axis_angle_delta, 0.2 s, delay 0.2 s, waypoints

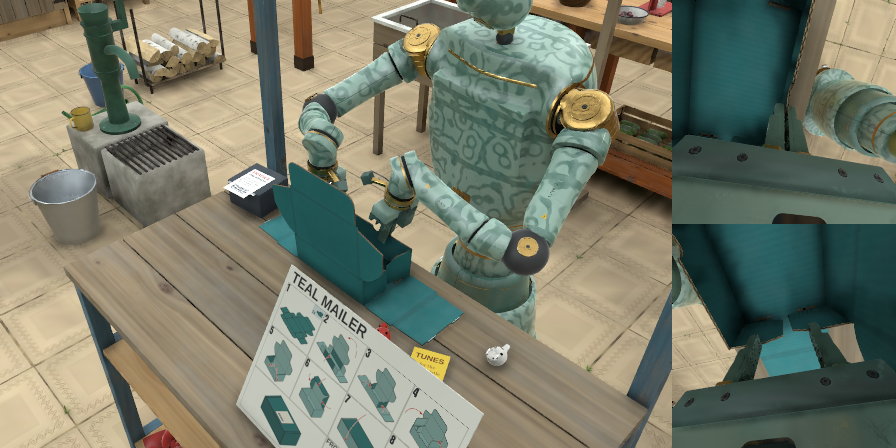R 484 -139 88, 3 -1 -100, 100 9 3, 61. L 400 -7 70, 4 -26 -97, -100 -10 -1, 2. Base. Camera 1201 858 1001, -48 -63 -61, -79 61 -1

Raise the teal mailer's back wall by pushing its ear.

right position: -0.2 0.0 -1.1; rotation: 0.29 0.93 0.23 0.5; gripper: 6.3
left position: 0.3 0.6 3.5; rotation: -0.10 0.02 0.99 0.7; gripper: 1.5
base: 0.0 0.0 0.0
